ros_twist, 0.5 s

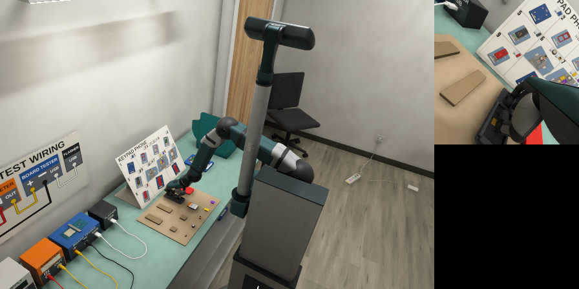R 64 593 11, 2 1 -100, 0 100 1, 6, tips 17 32 106, 18 62 107, 6 43 75. Base. Camera -912 -86 1150, 76 35 -55, 47 -88 9

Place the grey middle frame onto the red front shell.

twist: {linear: {x: 0.000, y: 0.000, z: -0.001}, angular: {x: 0.00, y: 0.00, z: 0.00}}
gripper: {position: 0.000}
thumb: {thumb_x: 0.000, thumb_y: 0.009, thumb_z: 0.000}
index: {index_x: 0.002, index_y: -0.014, index_z: 0.001}
middle: {middle_x: 0.000, middle_y: 0.000, middle_z: 0.000}
cmd_vel: {linear: {x: 0.000, y: 0.000}, angular: {z: 0.000}}
